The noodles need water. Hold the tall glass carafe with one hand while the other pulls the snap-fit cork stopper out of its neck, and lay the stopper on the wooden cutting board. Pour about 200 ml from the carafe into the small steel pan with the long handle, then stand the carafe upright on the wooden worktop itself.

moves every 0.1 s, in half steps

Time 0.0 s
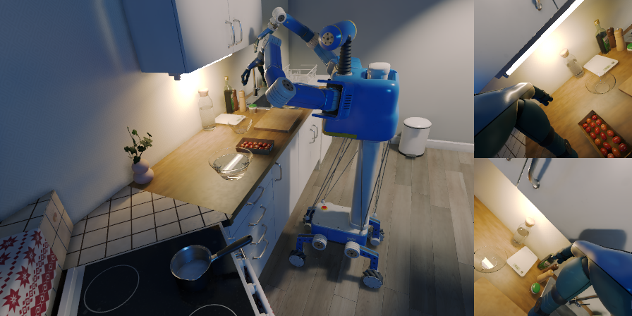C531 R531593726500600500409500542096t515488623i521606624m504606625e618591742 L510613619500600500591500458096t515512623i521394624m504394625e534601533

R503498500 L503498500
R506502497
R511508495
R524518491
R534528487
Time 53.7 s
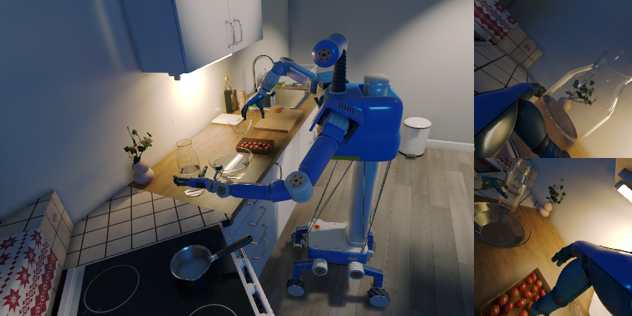C531 R505660617500600500400500504086t515497625i521597626m504597625e561614694 L423686530460497592592498540096t514531612i521376612m504375613e541675469

hold
hold
hold
hold
hold
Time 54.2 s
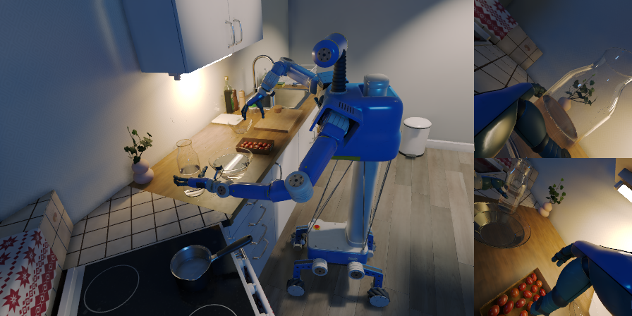C531 R505660617500600500400500504086t515497625i521597626m504597625e561614694 L423686531460497592592498540096t515530612i521376613m504375613e541675469

hold
hold
hold
hold
hold
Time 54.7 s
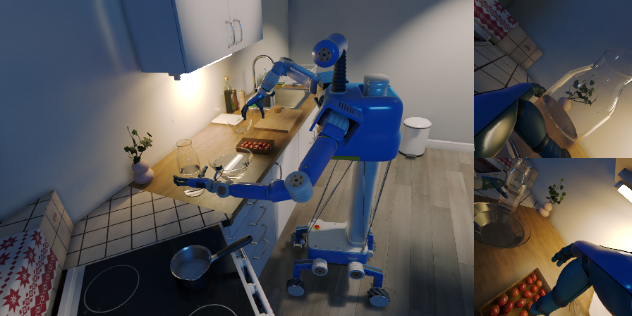C531 R505660617500600500400500504086t515497625i521597626m504597625e561614694 L423686531460497592592498540096t515530612i521376613m504375613e541675469

L506492494
L510486488
L515480475
L521474464
L525466451
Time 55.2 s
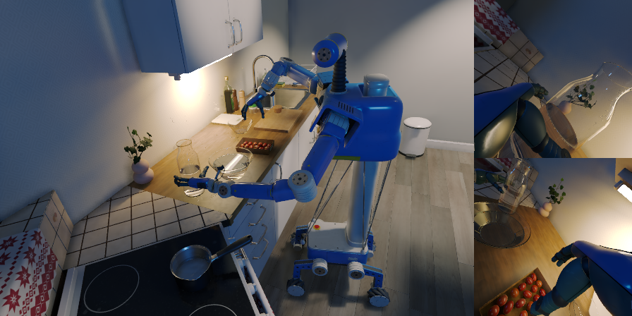C531 R505660617500600500400500504086t515497625i521597626m504597625e561614694 L425682524460497592592498540096t515530612i521376613m504375613e543671465

L528462443
L531460440
L531460443
L527464450
L521468458
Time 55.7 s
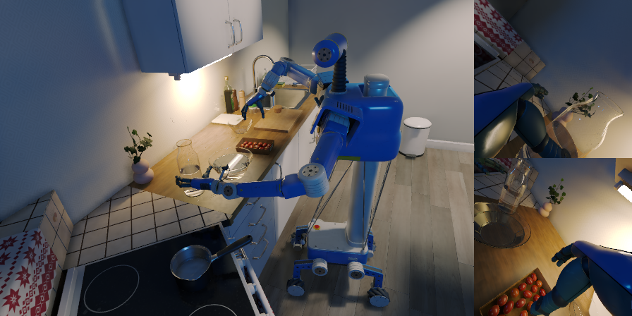C531 R505660617500600500400500504086t515497625i521597626m504597625e561614694 L432673509460497592592498540096t515530612i521376613m504375613e551659456

L516478471
L512484483e510490493
L507490493
hold
L503496500
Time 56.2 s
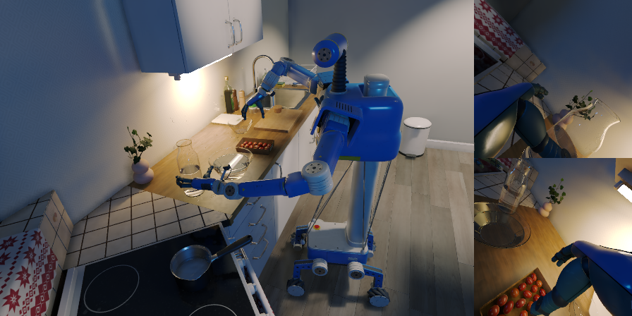C531 R505660617500600500400500504086t515497625i521597626m504597625e561614694 L434671505460497592592498540096t515530612i521376613m504375613e553655454

hold
hold
hold
L501498501
L500500500
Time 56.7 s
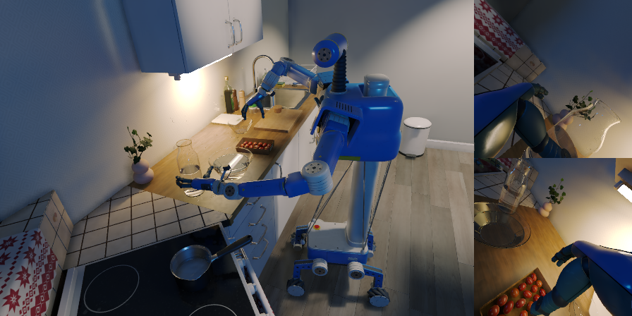C531 R505660617500600500400500504086t515497625i521597626m504597625e561614694 L433671505460497592592498540096t515530612i521376613m504375613e553655454

L500500500
hold
hold
hold
hold
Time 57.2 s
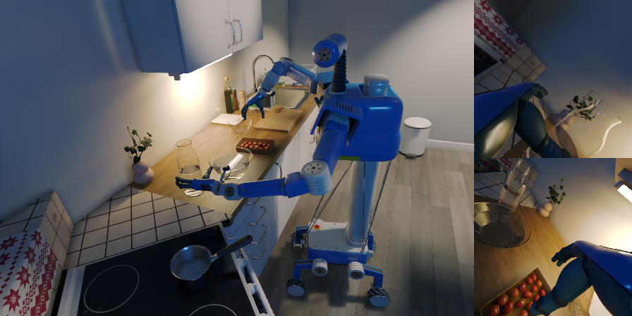C531 R505660617500600500400500504086t515497625i521597626m504597625e561614694 L433671505460497592592498540096t515530612i521376613m504375613e553655454

hold
hold
hold
hold
hold
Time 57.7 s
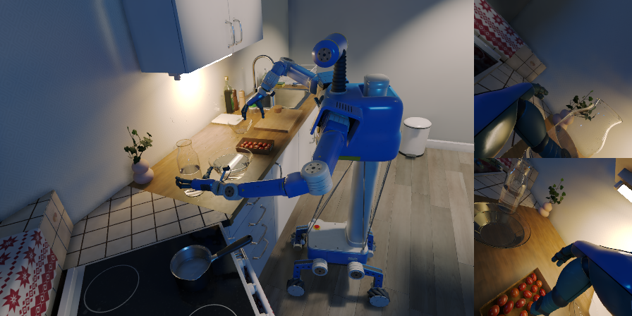C531 R505660617500600500400500504086t515497625i521597626m504597625e561614694 L433671505460497592592498540096t515530612i521376613m504375613e553655454

hold
hold
hold
hold
hold
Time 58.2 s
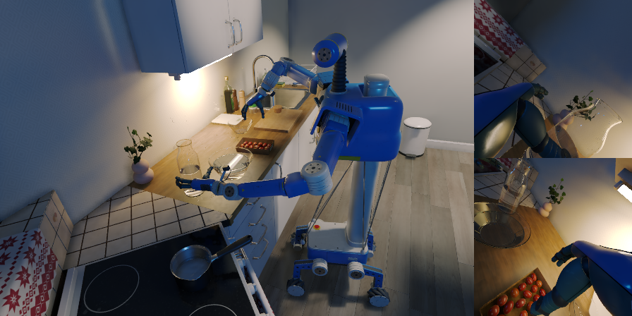C531 R505660617500600500400500504086t515497625i521597626m504597625e561614694 L433671505460497592592498540096t515530612i521376613m504375613e553655454

done
